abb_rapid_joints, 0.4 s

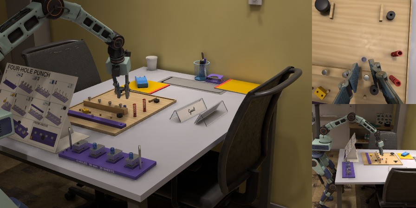R joints 6 56 1 70 14 40 139, 728 -17 94, 28 14 -95, 43 -90 -1, 27. Torso joints 338. Base. Camera -712 -1403 762, 72 60 -34, 63 -78 -2
MoveAbsJ [5.9,56.0,0.9,69.6,14.3,39.6,139.1], vmax, fine, tool0;
g_MoveTo 27.5;
Set_torso [337.7];
Set_base [0.0,0.0,0.0];

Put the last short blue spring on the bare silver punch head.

MoveAbsJ [4.1,60.5,0.2,64.2,13.4,40.2,141.3], vmax, fine, tool0;
Set_base [0.0,-0.1,0.0];
